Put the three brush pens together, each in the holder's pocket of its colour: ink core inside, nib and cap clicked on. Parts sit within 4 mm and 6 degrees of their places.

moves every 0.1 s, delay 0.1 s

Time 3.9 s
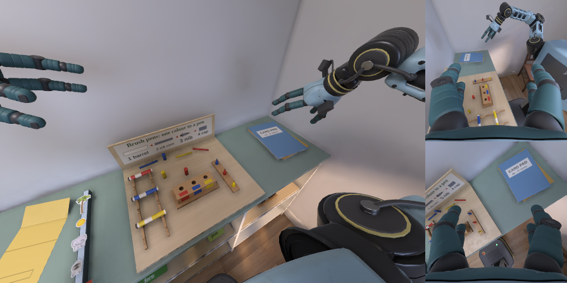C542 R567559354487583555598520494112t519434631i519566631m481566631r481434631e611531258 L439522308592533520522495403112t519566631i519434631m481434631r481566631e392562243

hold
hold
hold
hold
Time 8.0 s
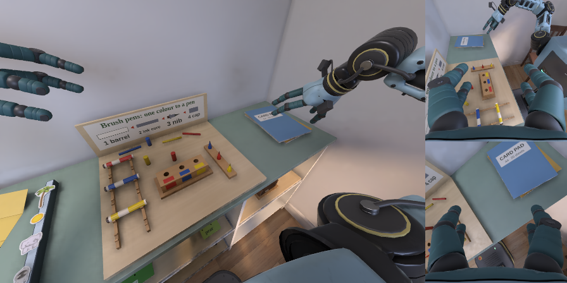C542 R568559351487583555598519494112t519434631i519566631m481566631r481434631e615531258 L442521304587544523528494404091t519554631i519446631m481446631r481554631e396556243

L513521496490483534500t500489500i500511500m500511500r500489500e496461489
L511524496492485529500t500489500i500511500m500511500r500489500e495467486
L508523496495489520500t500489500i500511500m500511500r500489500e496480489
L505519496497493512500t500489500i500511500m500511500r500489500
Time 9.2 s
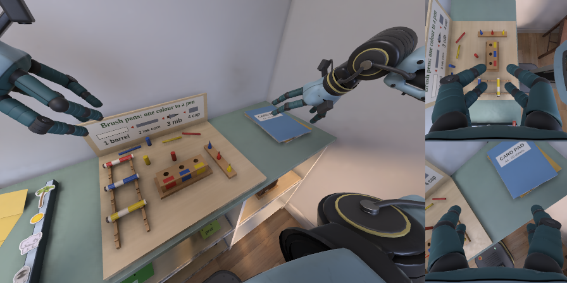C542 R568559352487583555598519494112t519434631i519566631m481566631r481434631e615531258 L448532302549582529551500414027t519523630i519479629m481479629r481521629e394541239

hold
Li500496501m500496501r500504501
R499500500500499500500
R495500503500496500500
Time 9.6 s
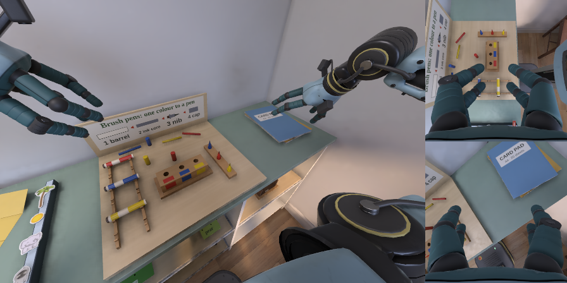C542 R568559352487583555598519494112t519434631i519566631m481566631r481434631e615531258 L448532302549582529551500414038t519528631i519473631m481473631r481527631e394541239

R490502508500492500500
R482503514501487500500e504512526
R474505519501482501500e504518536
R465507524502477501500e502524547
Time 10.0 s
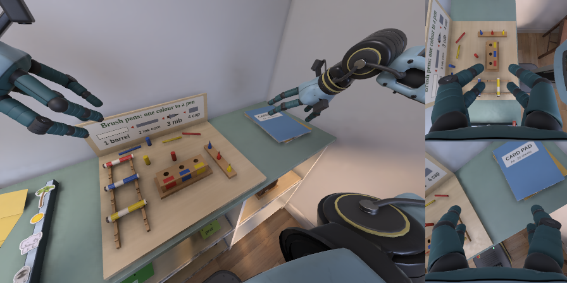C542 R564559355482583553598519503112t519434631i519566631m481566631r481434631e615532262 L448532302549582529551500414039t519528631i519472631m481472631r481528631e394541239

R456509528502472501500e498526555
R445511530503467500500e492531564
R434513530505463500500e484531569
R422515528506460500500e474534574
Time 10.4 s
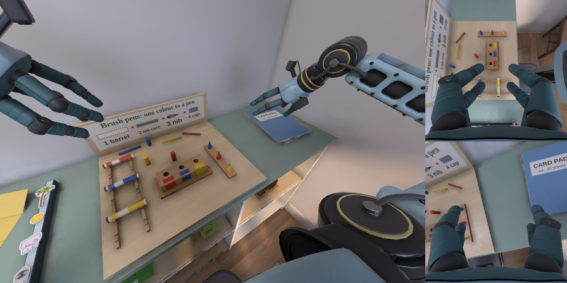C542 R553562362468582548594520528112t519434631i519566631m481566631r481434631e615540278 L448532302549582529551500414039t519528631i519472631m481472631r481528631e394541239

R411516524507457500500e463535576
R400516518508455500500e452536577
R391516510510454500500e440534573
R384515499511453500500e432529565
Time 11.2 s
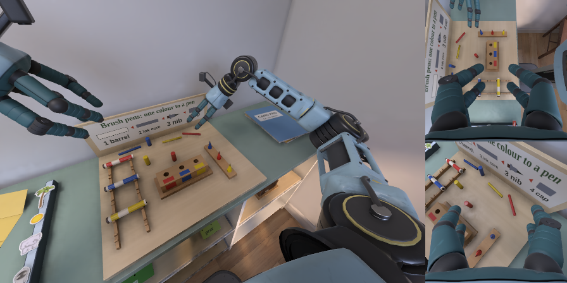C541 R488572370437577511524505597112t519434631i519566631m481566631r481434631e585559323 L449532305549582529551500414039t519528631i519472631m481472631r481528631e395540242

R396507449514458501500
R406505446514462501500
R419504445513465502500e429504504
R432503447512470502500e438503499
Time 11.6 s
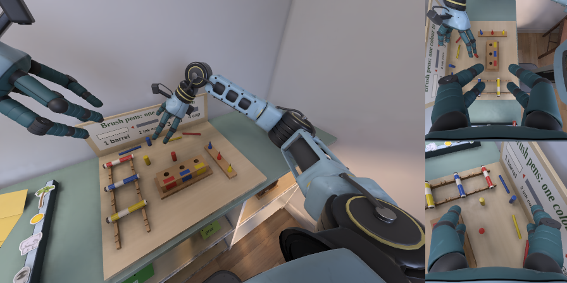C541 R456575355436577493479491597112t519434631i519566631m481566631r481434631e559562331 L449532305549582529551500414039t519528631i519472631m481472631r481528631e395540242

R446502453510475502500e448503496
R459501461508481501500e459500495
R473500472505487501500e472502495
R485500483e483501497
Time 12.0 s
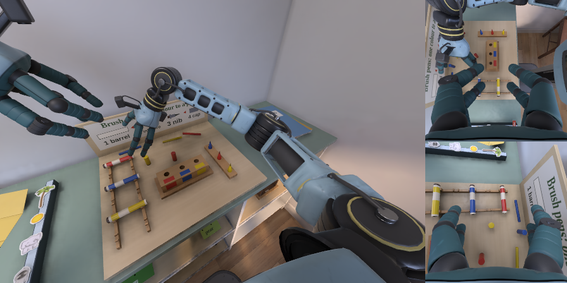C541 R440576342438577485455482588112t519434631i519566631m481566631r481434631e542562330 L450532305549582529551500414039t519528631i519472631m481472631r481528631e395540242

R494499492501496501500
hold
R500499499
hold
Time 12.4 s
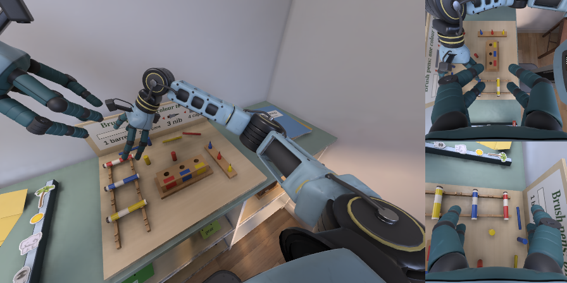C541 R436575338439577482450479584112t519434631i519566631m481566631r481434631e538562330 L450532305550582529551500414039t519528631i519472631m481472631r481528631e395540242

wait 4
R502499498
hold
hold
hold
R500499499t500501500i500499500m500499500r500501500
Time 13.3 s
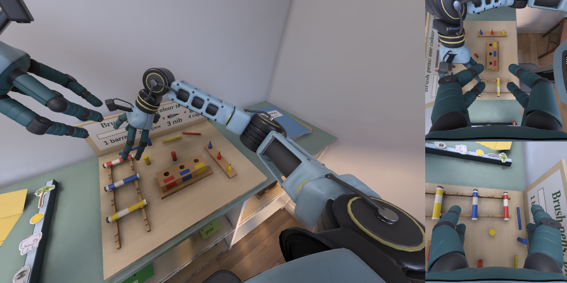C541 R436575338439577482450479584112t519434631i519566631m481566631r481434631e538562330 L449532305550582529551500414039t519528631i519472631m481472631r481528631e395540242

R494499500t500512500i500488500m500488500r500512500
R486500502501501499500
R474507504502501497500t500511500i500489500m500489500r500511500
R464517505503502495500t500511499i500490499m500490499r500510499
R459530505505502493500t500511500i500489500m500489500r500511500
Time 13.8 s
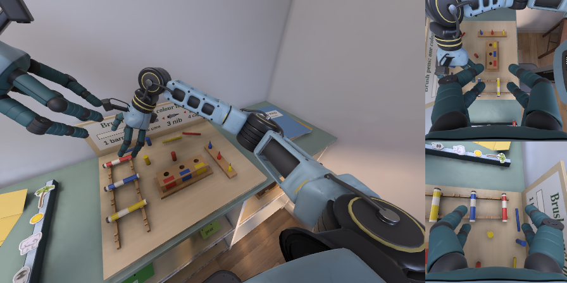C541 R432576339440578483450480584092t519446631i519555632m481555632r481445632e534561329 L449532305549582529551500414039t519528631i519472631m481472631r481528631e395540242

R460540505506502493500t500511500i500489500m500489500r500511500
R467543504506502493500t500512500i500489500m500489500r500511500
R476540504504502495500t500512500i500489500m500489500r500511500
R485531502503502497500t500511500i500489500m500489500r500511500
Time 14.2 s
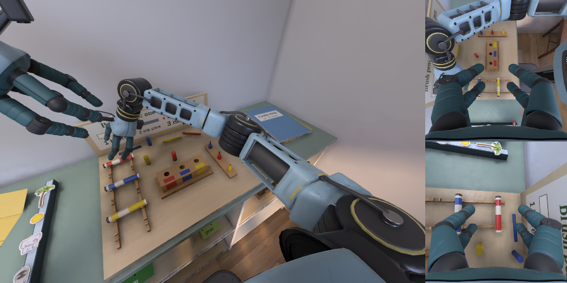C541 R421585341445582486449480584070t519458631i519544631m481544631r481456631e521560324 L450532305549582529551500414039t519528631i519472631m481472631r481528631e396540242

R491522502t500505500i500490500m500490500r500510500
R496513500t500503500i500495500m500495500r500505500
R499507500
Rt500509499i500489498m500489498r500511498
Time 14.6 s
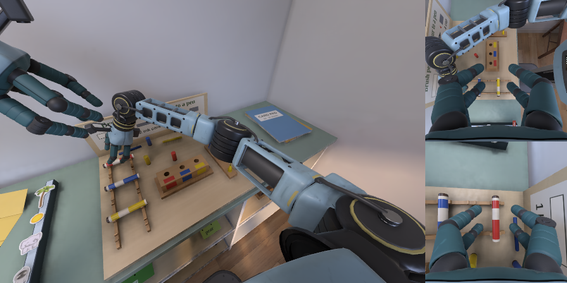C541 R416595342448585490450479584046t519469631i519532631m481532631r481468631e516561321 L450532305550582529551500414039t519528631i519472631m481472631r481528631e396540242

Rt500501500i500498500m500498500r500502500
R501500499
hold
Ri500502500m500502500r500498500
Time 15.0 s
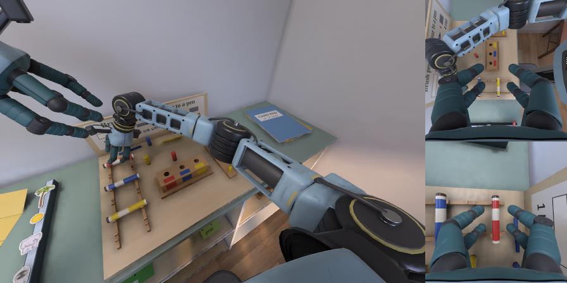C541 R415596342448585490450479584039t519472631i519528631m481528631r481472631e515561321 L450532305550582529551500414039t519528631i519472631m481472631r481528631e395540242

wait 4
R500504499t500505500i500495500m500495500r500505500
R498508499500499500500
R497514499t500505500i500495500m500495500r500505500
R497516500t500505500i500495500m500495500r500505500
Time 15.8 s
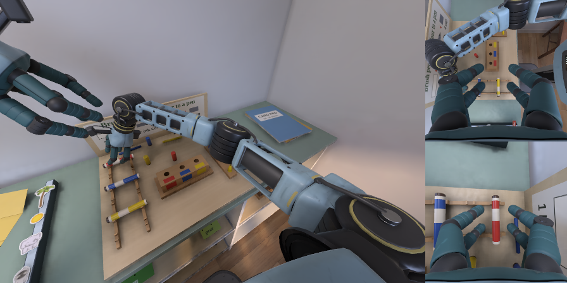C541 R415597342448585490450479584036t519474631i519527631m481527631r481473631e515562320 L450532305550582529551500414039t519528631i519472631m481472631r481528631e395540242

R498514501t500505500i500495500m500495500r500505500
R499510501t500505500i500495500m500495500r500505500
Rt500505500i500495500m500495500r500505500
Rt500505500i500495500m500495500r500505500
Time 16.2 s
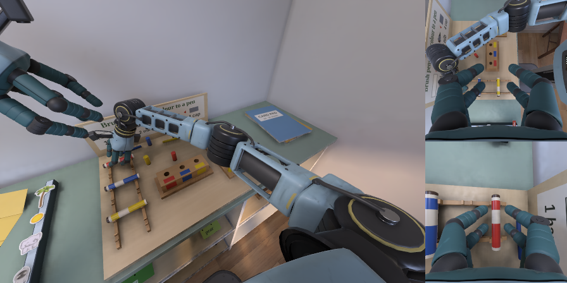C541 R414602342448585489449479584025t519480631i519521631m481521631r481479631e514563319 L450532305550582529551500414039t519528631i519472631m481472631r481528631e396540242

R502501499t500505500i500495500m500495500r500505500
R502500499t500505500i500495500m500495500r500505500
Rt500505500i500495500m500495500r500505500
Rt500505500i500495500m500499500r500505500
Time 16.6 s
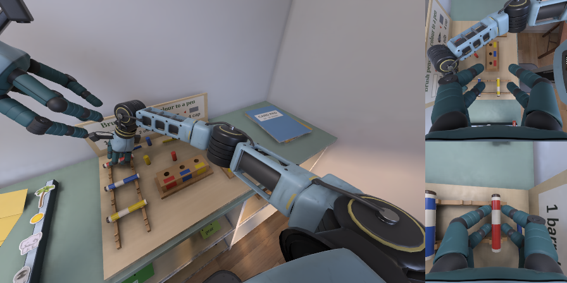C541 R414602342448585490449479584013t519486631i519516631m481516631r481484631e514564319 L450532305550582529551500414039t519528631i519472631m481472631r481528631e396540242

Rt500506500i500495500r500500499
Rt500506500i500495500r500500499
Rt500505500i500495500
Ri500495500
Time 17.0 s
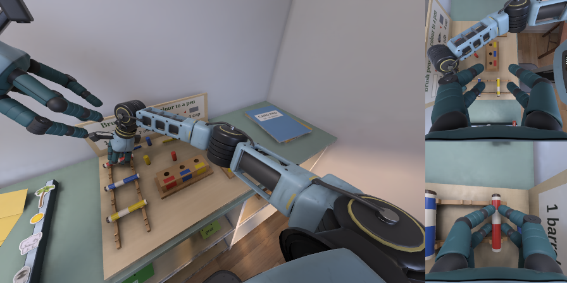C541 R414602342448585490449479584001t519493631i519510631m481516632r481485631e513564319 L449532305550582529551500414039t519528631i519472631m481472631r481528631e395540242

Rt500502499i500498499m500497499r500502499
Rt500505497i500492496m500490496r500509497
Rt500503498i500496497m500493498r500506498
Ri500496498
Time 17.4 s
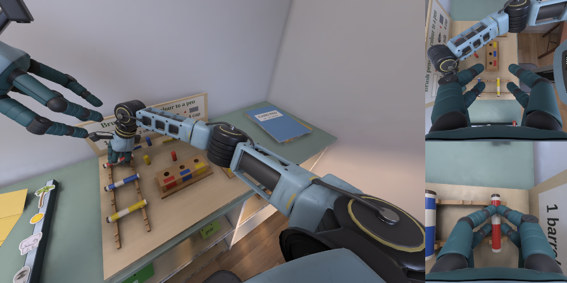C541 R414602342448585490449479584000t519495631i519508631m481515631r481485631e514564319 L450532305550582529551500414039t519528631i519472631m481472631r481528631e395540242

hold
R501497499m500495498
R501494499
R501487499
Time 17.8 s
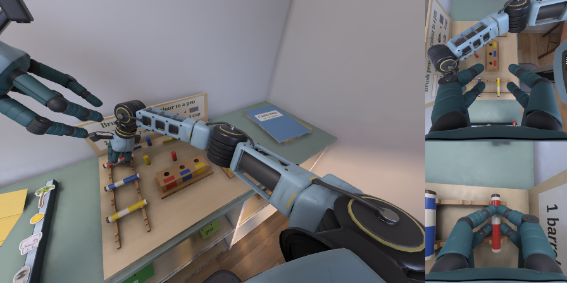C541 R414602342448585490449479584000t519495631i519508631m481514631r481485631e514564319 L450532305550582529551500414039t519528631i519472631m481472631r481528631e395540242

R502480499498502499500
R507473499490509498500
R513469499480519497500
R521469498470528495500
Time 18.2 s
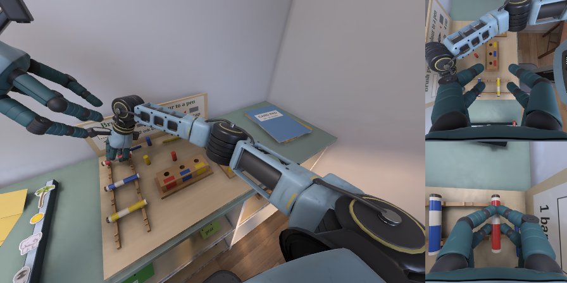C541 R414597342448585489451482585000t519495631i519508631m481514631r481485631e513561319 L450532305550582529551500414039t519528631i519472631m481472631r481528631e395540242

R527471496464534493500t500502499
R533476496460537490500
R535480495458538487500
R537484494458538485500i500497499
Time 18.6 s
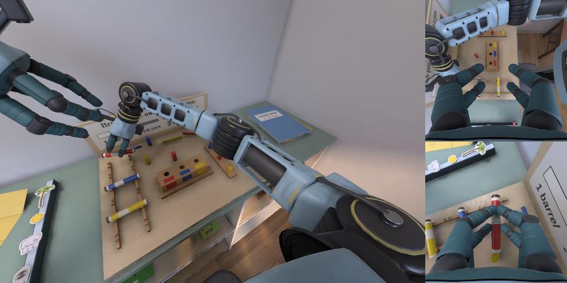C541 R420589341448583479477510597000t519495631i519508631m481514631r481485631e518560322 L450532305550582529551500414039t519528631i519472631m481472631r481528631e395540242

R537487493457538482500
R538489492458537480500
R539490491458536478500i500497498
R540492490458534476500
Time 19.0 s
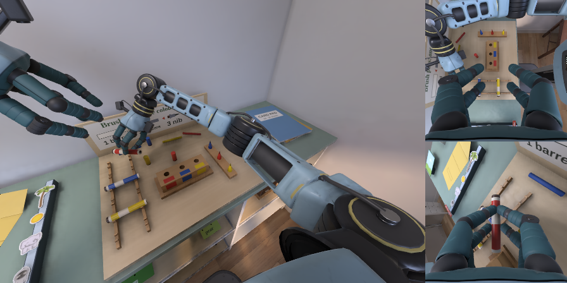C541 R431584339448577464521553583000t519495631i519508631m481514631r481485631e526562326 L450532305550582529551500414039t519528631i519472631m481472631r481528631e395540242

R541493489458533475500
R542495488459532473500
R542496486459531471500
R542497485460529468500
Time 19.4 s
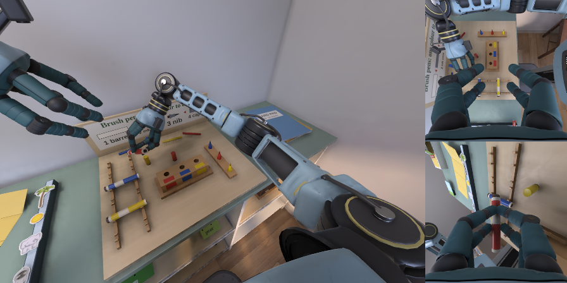C541 R444581336450569448564570532000t519495631i519508630m481514631r481485631e536566329 L449532305550582529551500414039t519528631i519472631m481472631r481528631e395540242

R542498484460528467500
R540499483462526466500
R538501483464524466500
R533503485468519469500
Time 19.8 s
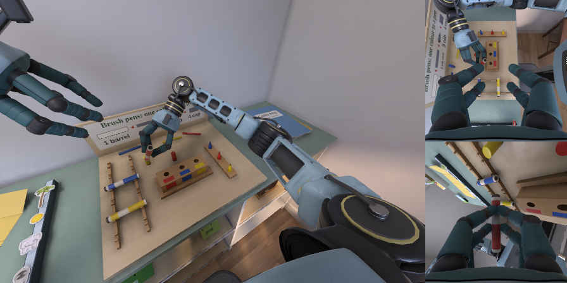C541 R455580332453561437585551487000t519495631i519508630m481515631r481485631e546569330 L449532305550582529551500414039t519528631i519472631m481472631r481528631e395540242

R527506487473515473500
R519508491480511480500
R512509493487507486500 L500500499
R506508496493504492500
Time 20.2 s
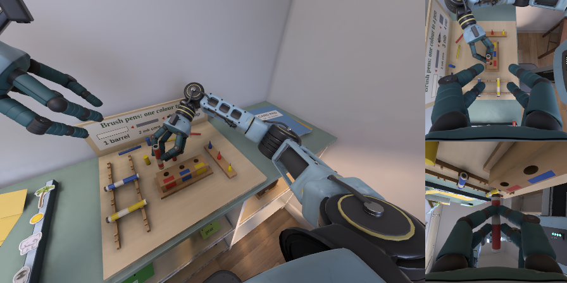C541 R465581327457553427589513456000t519495631i519508630m481515631r481485631e553572329 L449532305550582529551500414039t519528631i519472631m481472631r481528631e395540242

R503505497
hold
hold
hold
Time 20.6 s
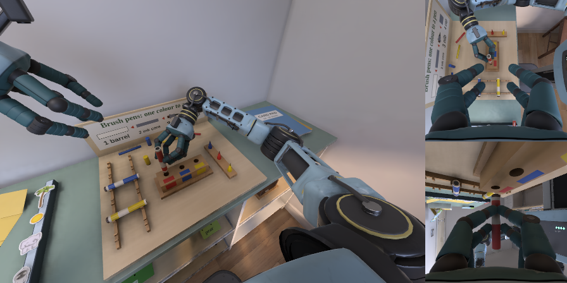C541 R468583326458550424587500451000t519495631i519508630m481515631r481485631e555573329 L449532305550582529551500414039t519528631i519472631m481472631r481528631e395540242

R500506498500500499500
R500511498
R500514498
R500513499i500496499
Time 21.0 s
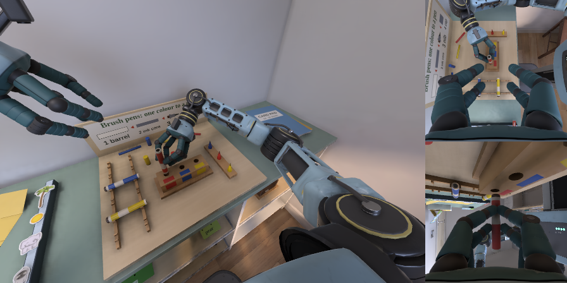C541 R468585326458550424587499451000t519495631i519508630m481514631r481485631e555573329 L449532305550582529551500414039t519528631i519472631m481472631r481528631e395540242

R500512499
R500511499
R501511499
R501510499
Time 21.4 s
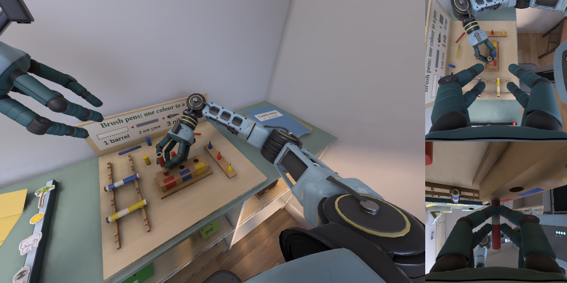C541 R467589326458550424587499451000t519495631i519508631m481514631r481485631e555575328 L449532305550582529551500414039t519528631i519472631m481472631r481528631e395540242

R501507499
hold
hold
hold
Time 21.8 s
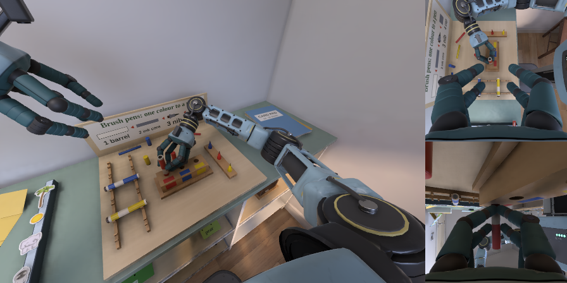C541 R468592326458550424587499451000t519495631i519508631m481514631r481485631e555576328 L449532305550582529551500414039t519528631i519472631m481472631r481528631e395540242

hold
Rt500499500i500499499m500497499r500503499
R500500499t500489501i500508500m500504500r500496500
Rt500479501i500519501m500512500r500488500
Rt500478500i500521501m500514500r500486500
hold
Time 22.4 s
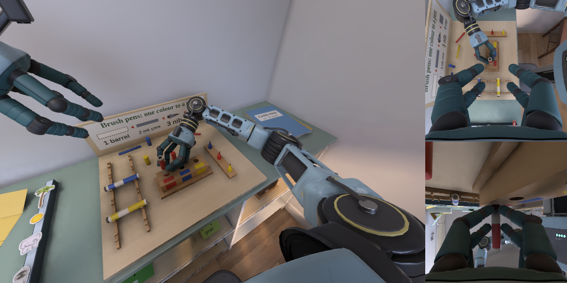C541 R468592326458551424587499451013t519485632i519514631m481518631r481482631e555576328 L449532305550582529551500414039t519528631i519472631m481472631r481528631e395540242

hold
hold
Ri500501500
hold
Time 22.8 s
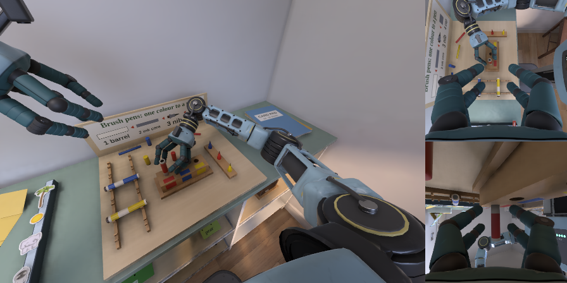C541 R467592326458551424587499451043t519471631i519530631m481529631r481471631e555576328 L449532305550582529551500414039t519528631i519472631m481472631r481528631e395540242

hold
R502498502
R505493507
R508483515502499501500
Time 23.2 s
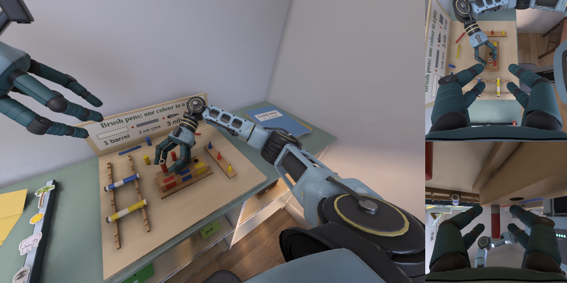C541 R468592326459551424587499451043t519470631i519530631m481529631r481471631e555576328 L449532305550582529551500414039t519528631i519472631m481472631r481528631e395540242

R511471524504497505500
R507465526510493512500
R498465523518487522500
R487471516525481530500
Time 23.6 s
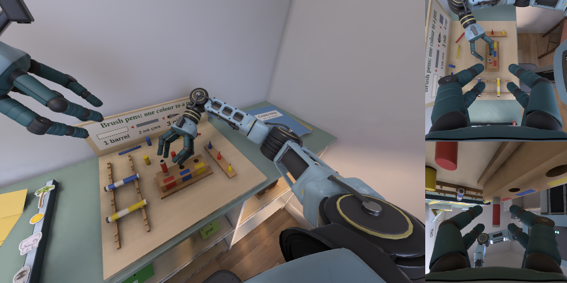C541 R470585332458552425589505454043t519470631i519530631m481529631r481471631e554572329 L449532305550582529551500414039t519528631i519472631m481472631r481528631e395540242

R478478508530477534500
R473485502532475535500
R470490498533474535500
R470493494533473534500
